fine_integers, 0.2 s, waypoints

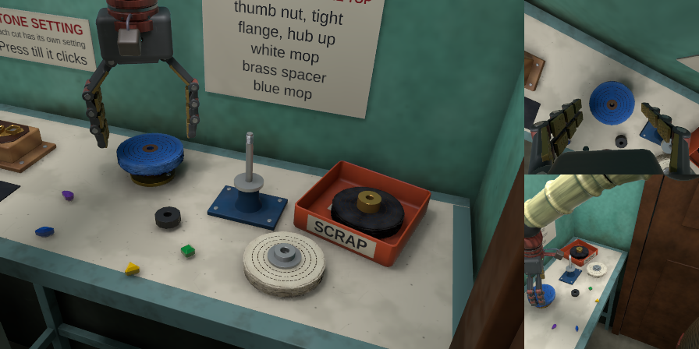R 706 233 73, 1 0 -100, 73 -68 0, 114. Camera 292 -268 424, 68 48 -55, 59 -81 3
70608,23341,7304,28814,12481,88,11449

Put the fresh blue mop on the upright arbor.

70560,23337,6700,28864,12509,162,11450
